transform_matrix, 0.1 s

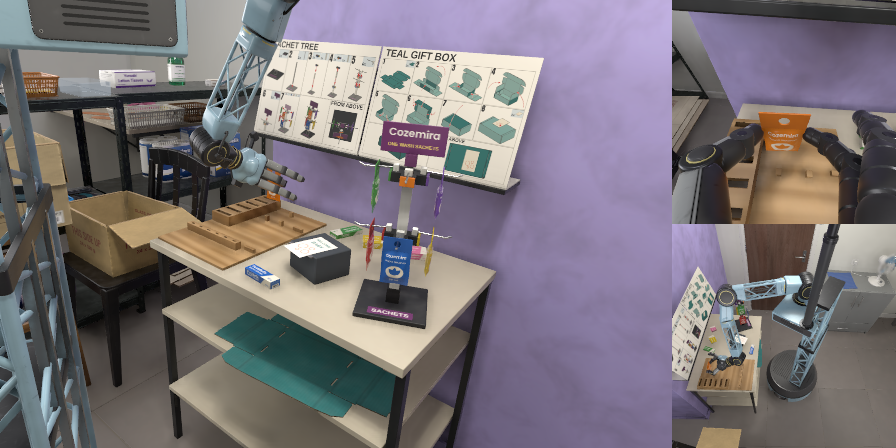R 485 617 142, 74 45 -51, 52 -85 0, 52, tips 0 -40 176, 30 97 175, 0 36 178, -30 95 176. Base. Camera 112 -694 552, 39 84 -37, 92 -39 7
matrix: 0.435 0.519 0.736 0.485 0.264 -0.855 0.447 0.617 0.861 0.000 -0.509 0.142; gripper: 0.052; thumb: 0.000 -0.040 0.176; index: 0.030 0.097 0.175; middle: 0.000 0.036 0.178; ring: -0.030 0.095 0.176
base: 0.000 0.000 0.000

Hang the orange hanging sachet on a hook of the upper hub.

matrix: 0.433 0.527 0.731 0.476 0.269 -0.850 0.453 0.553 0.860 0.000 -0.510 0.149; gripper: 0.038; thumb: 0.000 -0.034 0.175; index: 0.030 0.094 0.177; middle: 0.000 0.028 0.177
